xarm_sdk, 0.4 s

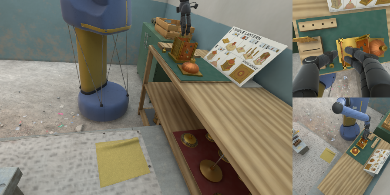R 659 31 991, 28 10 -96, 49 -87 5, 18, tips 0 -21 176, 15 19 178, -15 20 178. Camera 893 -1065 1191, -28 76 -59, 88 45 16
arm.set_servo_cartesian([659.0, 30.9, 991.0, 177.2, -16.9, 30.0])
arm.set_gripper_position(101)
arm.move_thumb(0.0, -21.3, 176.2)
arm.move_index(15.2, 19.0, 177.7)
arm.move_middle(-15.2, 19.6, 178.0)

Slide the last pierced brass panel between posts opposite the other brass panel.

arm.set_servo_cartesian([648.4, 71.4, 991.5, 176.9, -16.8, 12.6])
arm.set_gripper_position(140)
arm.move_thumb(0.0, -24.4, 176.2)
arm.move_index(15.2, 22.8, 177.8)
arm.move_middle(-15.2, 23.6, 178.1)
